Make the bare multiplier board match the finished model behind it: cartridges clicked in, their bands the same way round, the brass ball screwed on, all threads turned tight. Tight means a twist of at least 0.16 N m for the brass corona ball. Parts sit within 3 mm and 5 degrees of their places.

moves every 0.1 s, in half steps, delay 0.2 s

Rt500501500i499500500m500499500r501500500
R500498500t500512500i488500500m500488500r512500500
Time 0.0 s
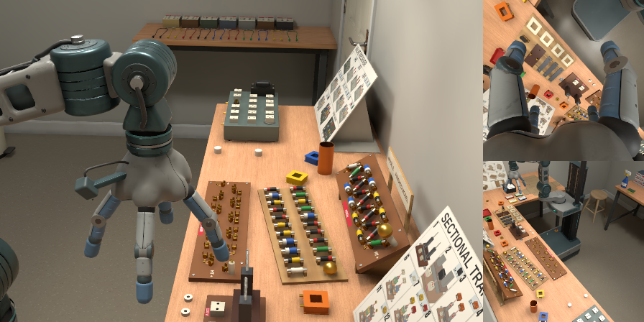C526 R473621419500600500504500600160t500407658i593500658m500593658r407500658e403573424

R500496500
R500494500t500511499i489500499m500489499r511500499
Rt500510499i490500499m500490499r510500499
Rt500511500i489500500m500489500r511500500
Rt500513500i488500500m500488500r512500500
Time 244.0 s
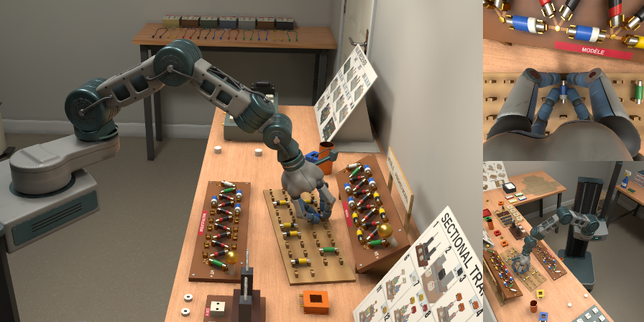C526 R556695568545589505445532423023t500480658i520500657m500522657r477500657e467598577

Rt500519488i470500480m500467479r533500479
Rt500517489i474500481m500466477r534500477
Rt500512493i480500486
R502494501
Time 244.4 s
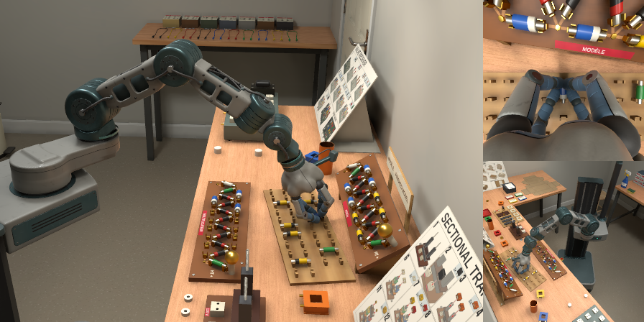C526 R556695568545589505445532423011t500489652i508500651m500519656r480500657e467598577

R502484501m500468479
R500472500t500511493
R497466500
R500470500
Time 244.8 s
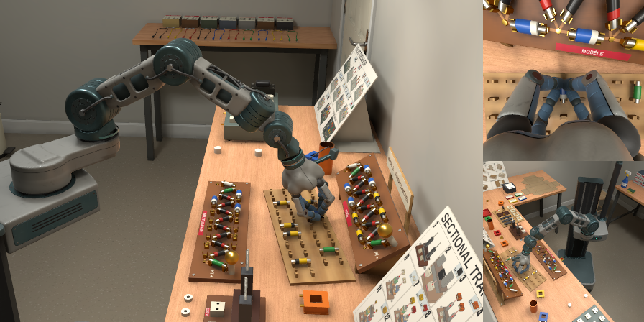C526 R556693569545589505445532423011t500490652i508500651m500519656r480500656e466597577

hold
hold
hold
R497482500498496499500
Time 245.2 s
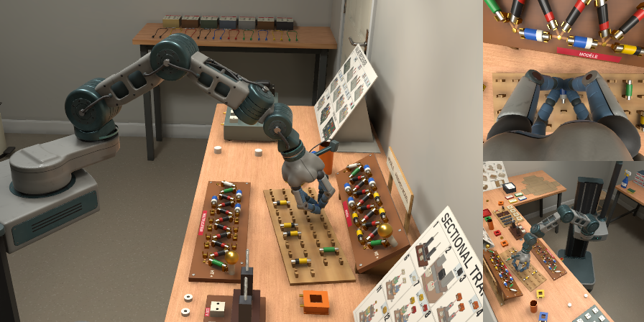C526 R556688569545589505445532423011t500490652i508500651m500519656r480500656e465594578

R492464501496492499500
R464444500489480501500
R432434499480466502500e433448521
R399442502473452502500
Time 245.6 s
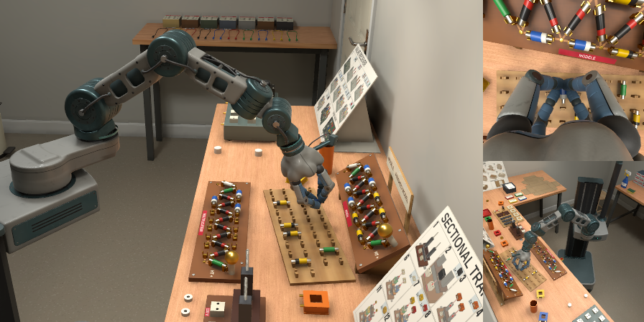C526 R554683569545589505449530420011t500490652i508500651m500519656r480500656e463592578

R375460503468440502500
R369480501465434503500
R370492500468434502500
R373502499476432504500
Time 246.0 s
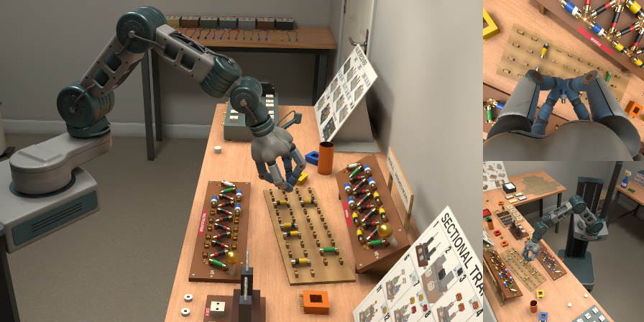C526 R532672569543590503483511402011t500490652i508500651m500519656r480500656e446580583

R376512499491428508500
R381526495512428514500
R390540494531428519500
R410560495539436515500
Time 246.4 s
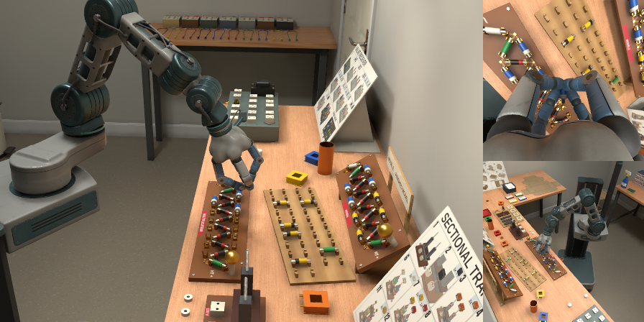C526 R505673569538592512533499405011t500490652i508500651m500519656r480500656e428571585

R430572495535448510500
R457564499525466504500
R482546501512482501500
R494528501503492500500
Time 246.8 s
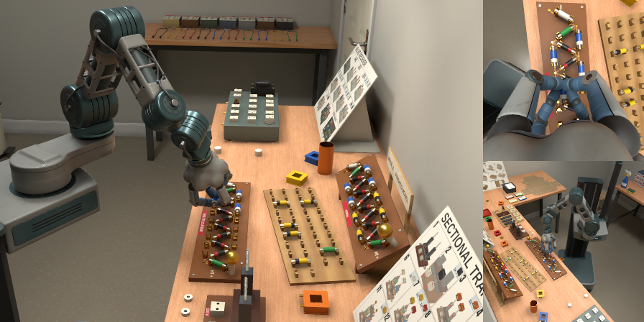C526 R487686569518587546567523430011t500490652i508500651m500519656r480500656e434576567

R499516502
hold
R500502500
hold
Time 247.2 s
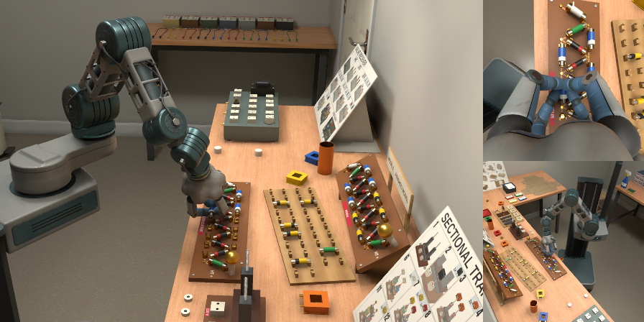C526 R486691569515586549571525435011t500490652i508500651m500519656r480500656e439581561

hold
R500502500
R500504500
R500508500e501508498
R500508500e501510498
R500508500m499468479e501508498
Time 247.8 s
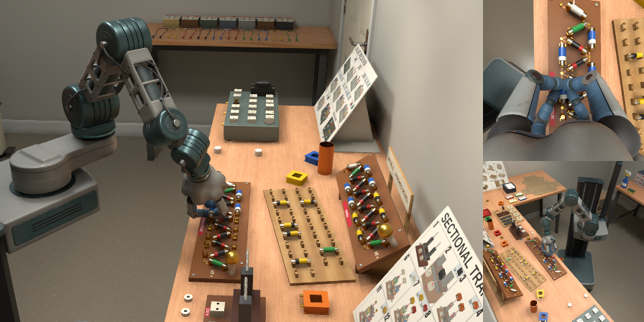C526 R486692569515586549571525434011t500490652i508500651m500519656r480500656e439581561

R500512500m499468479
Rm499468479r533499478
Rm499468479r533499478
Rm499468479r533499478
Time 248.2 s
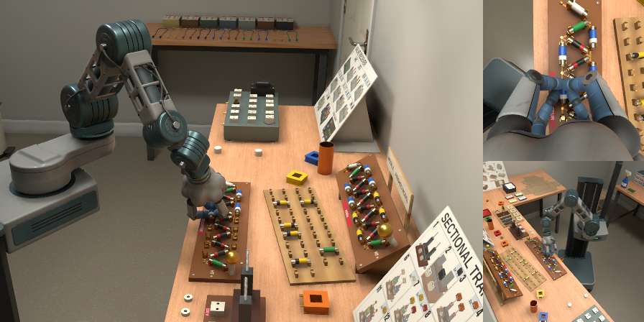C526 R486693569515586549571525434010t500490652i508500651m500519656r480500656e439583561

R500508500m499468479r533499478
R500506500m499468479r533499478
R500500500m499468479r533499478
R500492500m499468479r533499478
R500490500m499468479r533499478
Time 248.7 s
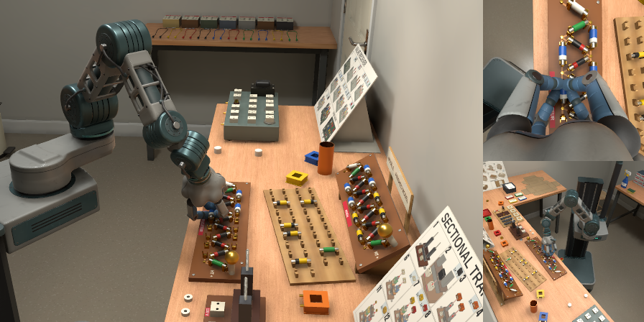C526 R486693569515586549571524434010t500490652i507500651m500519656r480500656e439583561

R500488500500498500500m500467478
R500492500
R500500497
R500508497
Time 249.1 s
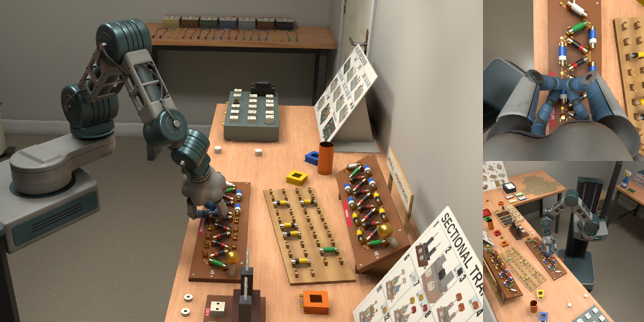C526 R486692570515586549571525435010t500490652i507500650m500519656r480500656e438582561

R500508500
R500510500
R500512500
hold
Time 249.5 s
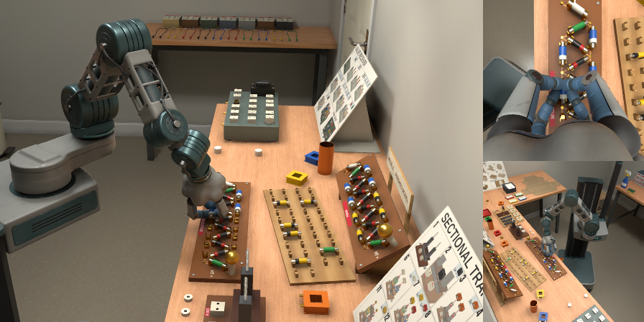C526 R486692569515586549572525435010t500490652i507500650m500519656r480500656e439582561

R500510500
hold
hold
R500500500
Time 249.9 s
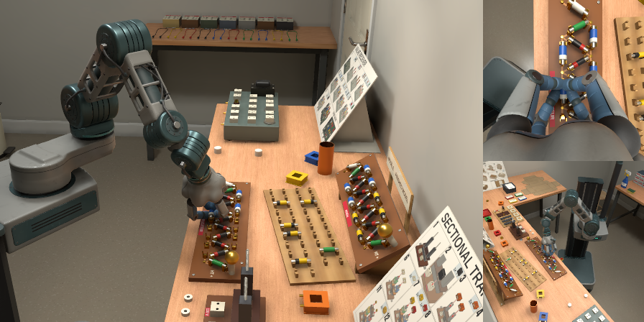C526 R486693569515586549572524435010t500490652i507500650m500519656r480500656e439583561

R499492502
R500490503
R502488501
R502492501
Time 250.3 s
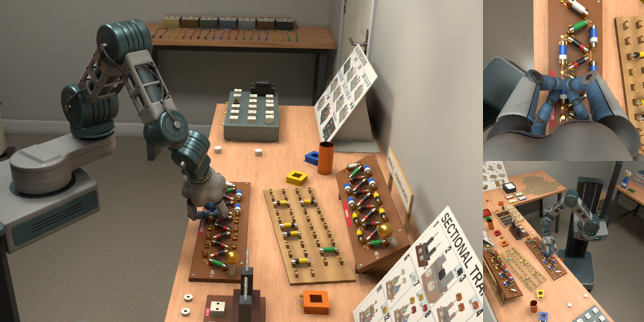C526 R486693569515586548571525434011t500490652i507500650m500519656r480500656e439582561

R500500500
R498508499
R498510499
R500510500
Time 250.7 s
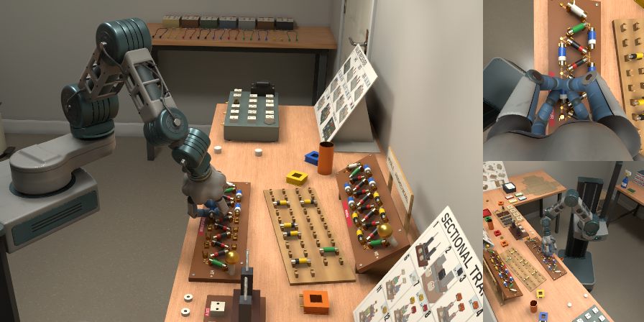C526 R486692569515586549572525435010t500490652i507500650m500519656r480500656e439582561

R500512500
hold
R500510500
hold
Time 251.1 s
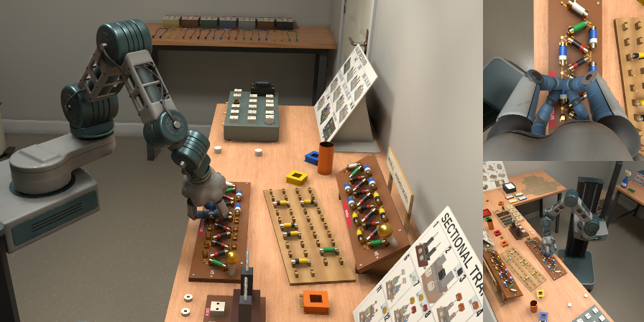C526 R486693569515586549572525435010t500490652i507500650m500519656r480500656e439582561

hold
R500504500t500508495i486500491m500475485r526500485
R500500500t500503498i495500497m500491496r509500496
R500498500t500499500i501500500m500501500r499500500
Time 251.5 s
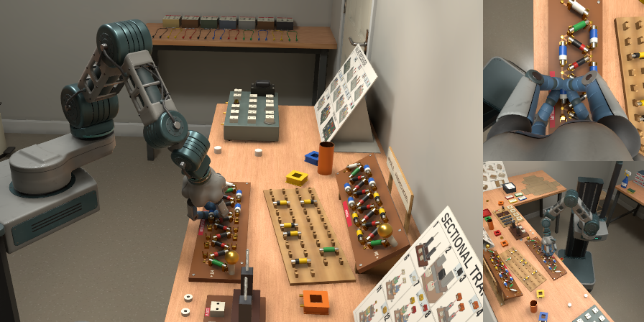C526 R486693569515586549572524435010t500490652i507500650m500519656r480500656e439583561

Rt500497500i503500500m500503500r497500500
R503492500498500509500t500496500i504500500m500504500r496500500
R504482498495500516500
R504476498494498518500m500502499r498500499
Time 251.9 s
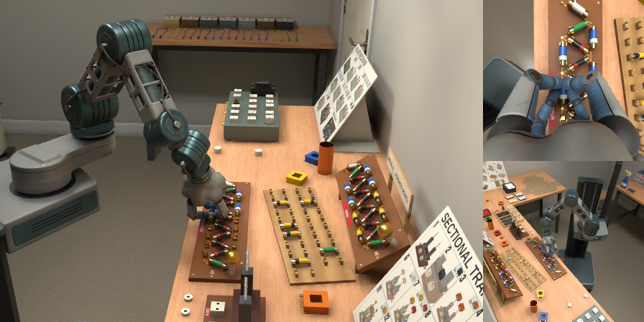C526 R486693570515586549572525435016t500487652i510500651m500522657r477500657e439582561

R503478500495498516500m500500499
R503488500496500512500t500495502i508500503m500501500
R500496500t500492504i511500505m500502501r499500501
Rt500491504i512500505
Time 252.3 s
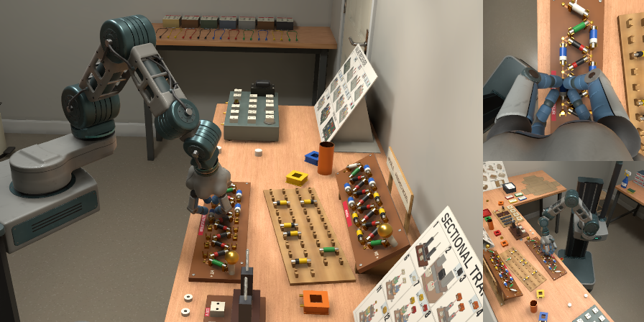C526 R486689569504589545569531434021t500484652i512500651m500524656r475500656e441581564

Rt500499503i502500504m500497501r503500501
Rt500508502i493500503m500490501r511500501
Rt500510501i491500501m500489500r512500500
Rt500510500m500489500r512500500
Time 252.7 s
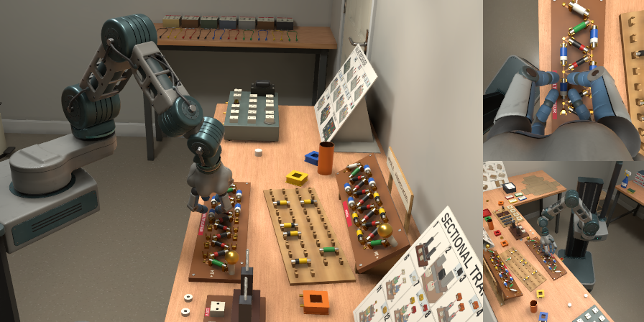C526 R486688569502590544568532434030t500476656i523500656m500525657r474500657e441580565

Rt500506497i490500495m500490495r510500495
Rt500503500i497500500m500496500r504500500
Rt500507496i488500494m500489494r512500494
Rt500502500i497500499m500497499r504500499
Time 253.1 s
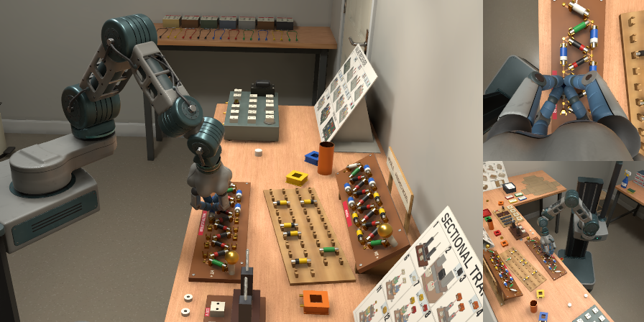C526 R486688569502590545568532434006t500488657i513500657m500513657r487500657e441580565

Rt500501500i499500500m500499500r501500500
Rt500501500i498500499m500498499r503500499
Rt500501500i499500500m500499500r502500500
R500506500t500502499i496500499m500496499r505500498
R500512500t500501499i498500499m500499499r502500498
R502514501t500501500i499500500m500499500r501500500
R502518501t500500501r500500501
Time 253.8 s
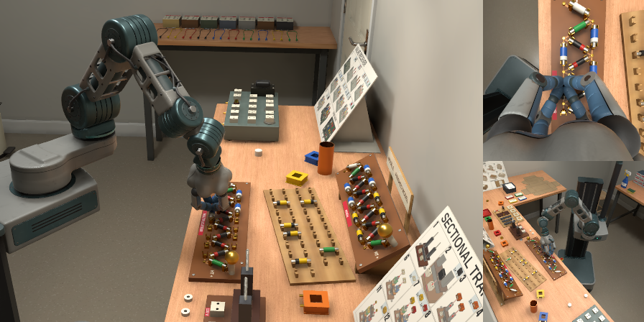C526 R486689569502590545568532434005t500488657i512500657m500512657r488500657e441581564

R502524501m500500501r500500501
R500526503i499500500
Rt500501499
hold
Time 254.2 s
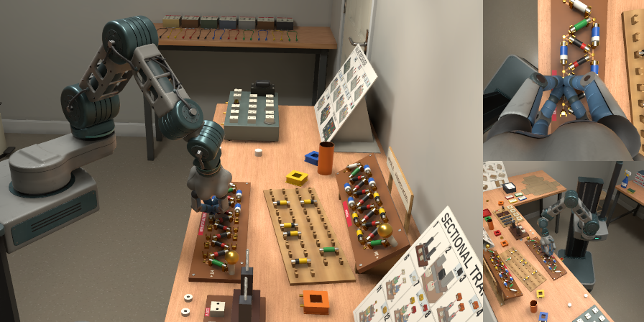C526 R486690569502590545568531434005t500488658i513500658m500512657r489500657e442581564

Rm500500502
hold
R500522503
R500508503
R502488504500504500500t500494500i505500500m500507502r493500501
R511452509492514497500t500487500i512500500m500516502r484500501
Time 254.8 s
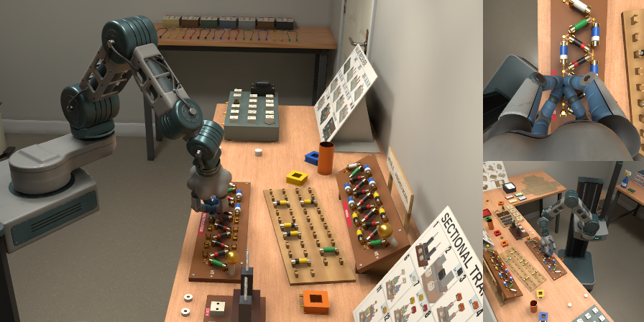C526 R486690569502590544568531434004t500488658i513500658m500511657r488500657e442581564

R524420514482530491500m500513500r487500500
R545428523471548479500m500508499r492500500
R565454531465560467500r498500499
R576474532474568469500m500500499
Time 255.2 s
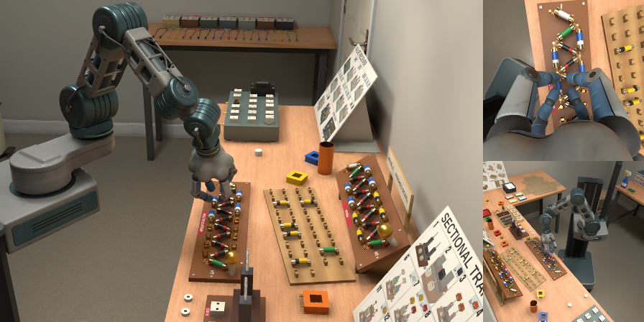C526 R490679571513593534558521421029t500476658i523500658m500524659r476500658e435575571

R582484532489570476500
R590494528507570488500
R592502529522568497500
R593512530530568501500
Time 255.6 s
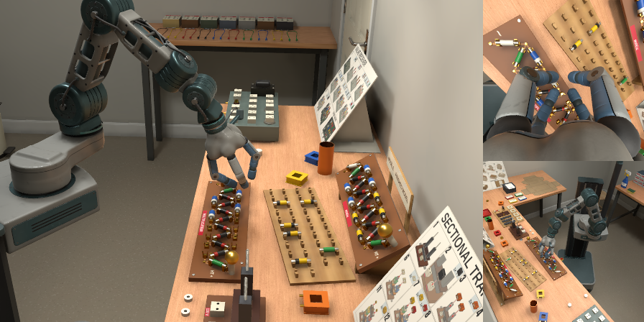C526 R507673577540591507515501401031t500475658i525500658m500524658r475500657e426570588

R593526530530568501500
R583548527528562500500e567550505
R568566523525554497500
R541562512518538496500
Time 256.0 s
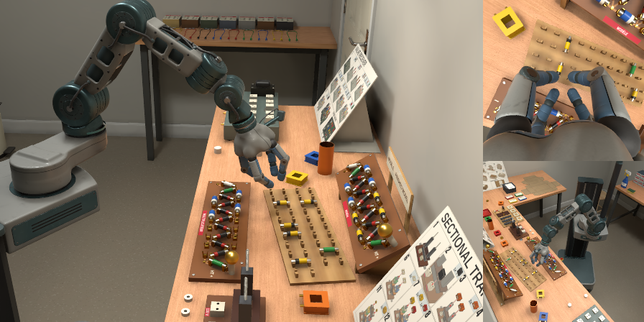C526 R527677583543590505466521409030t500475658i525500658m500524658r475500657e439576590

R519548505511522499500
R504526501
R500510500501502498500
hold
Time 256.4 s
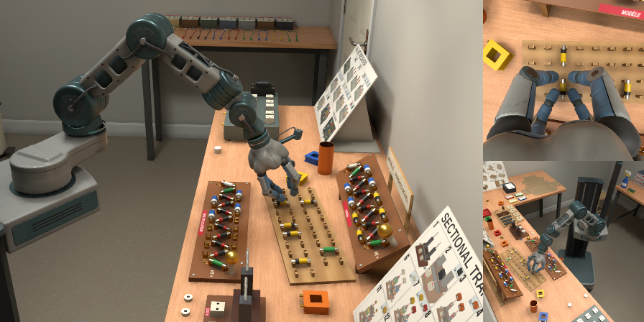C526 R535688585544589505445532423030t500475658i525500658m500524658r475500657e449585590

hold
R502514501
R504528501
R504530501
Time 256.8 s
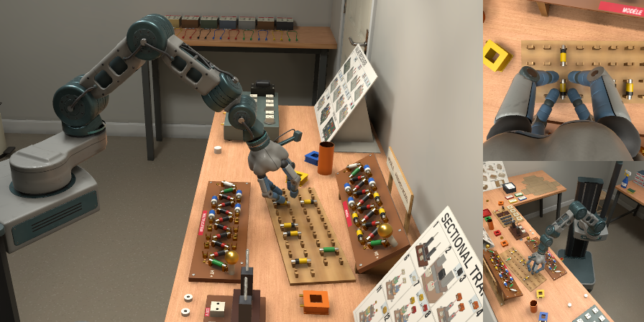C526 R535689585545589505445532423030t500475658i525500658m500524658r475500657e449586590

R503524500
R500514500
hold
hold
